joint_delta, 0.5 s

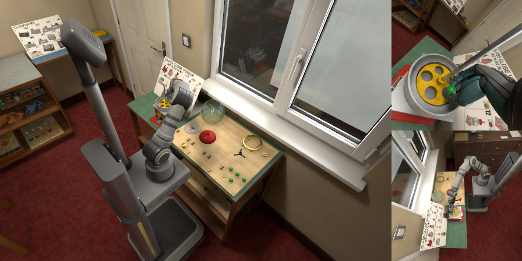R joints -2 41 48 93 -20 25 -21, 428 377 976, 0 0 -100, 33 94 0, 16, tips 12 23 104, 20 52 106, 5 51 105. Torso joints 587. Base. Camera -232 -569 1920, 46 49 -74, 73 -68 0

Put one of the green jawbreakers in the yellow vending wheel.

R499504494509497487500485t501508498i499494498m500499500
